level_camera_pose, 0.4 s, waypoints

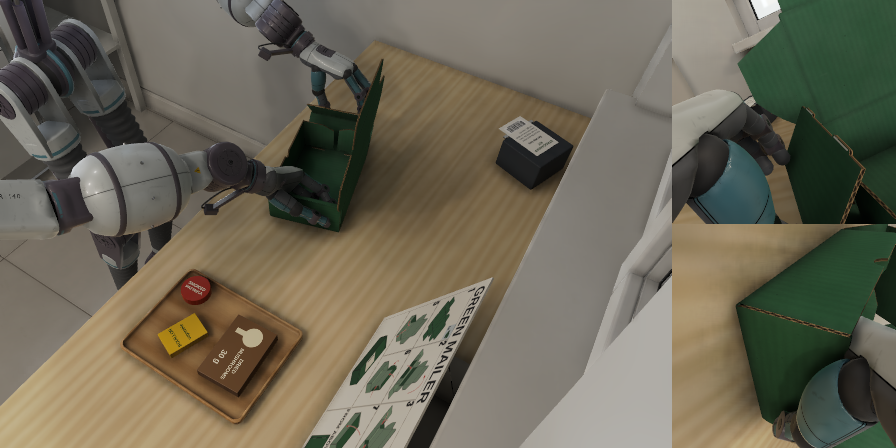R -6 893 737, 76 52 -40, 30 26 92, 5, tips 18 49 153, 29 76 153, 6 73 153. L 43 857 1038, 29 91 -31, -88 38 29, 66, tips 21 -14 153, 30 -101 155, 6 -101 155. Base. Camera 928, 2 78 63, 100 -2 0
R498723434576552460530526592005t500500500i500500500m500500500 L511714510529591469412538529066t500500500i500500500m500500500 B500500500

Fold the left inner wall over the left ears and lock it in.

R498727434578547460531527591000t506524491i500491497m500497498 L508709497531593482426535557066i500499500
